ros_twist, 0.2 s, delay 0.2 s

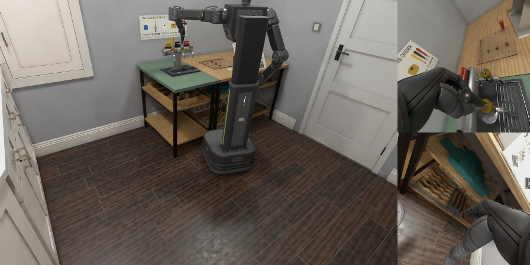R 164 -299 660, -7 -19 -98, 99 13 -10, 81, tips 13 -10 103, 18 89 104, 3 90 105, -11 90 102, -24 88 86. L 567 349 1087, -2 2 -100, -83 55 2, 21, tips 14 -20 105, 22 -54 106, 6 -53 105, -9 -36 47, -18 -35 43. Base. Camera -1662 829 1515, 80 -25 -55, -27 -96 5

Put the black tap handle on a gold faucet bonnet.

right_twist: {linear: {x: 0.000, y: 0.000, z: 0.000}, angular: {x: 0.00, y: 0.00, z: 0.00}}
right_gripper: {position: 0.081}
right_thumb: {thumb_x: 0.000, thumb_y: 0.000, thumb_z: 0.000}
right_index: {index_x: 0.000, index_y: 0.000, index_z: 0.000}
right_middle: {middle_x: 0.000, middle_y: 0.000, middle_z: 0.000}
right_ring: {ring_x: 0.000, ring_y: 0.000, ring_z: 0.000}
right_little: {little_x: 0.000, little_y: 0.000, little_z: 0.000}
left_twist: {linear: {x: 0.003, y: 0.000, z: -0.002}, angular: {x: -0.03, y: -0.01, z: -0.28}}
left_gripper: {position: 0.006}
left_thumb: {thumb_x: 0.000, thumb_y: 0.000, thumb_z: 0.000}
left_index: {index_x: 0.000, index_y: 0.000, index_z: 0.000}
left_middle: {middle_x: 0.000, middle_y: 0.000, middle_z: 0.000}
left_ring: {ring_x: 0.000, ring_y: 0.000, ring_z: 0.000}
left_little: {little_x: 0.000, little_y: 0.000, little_z: 0.000}
cmd_vel: {linear: {x: 0.000, y: 0.000}, angular: {z: 0.00}}
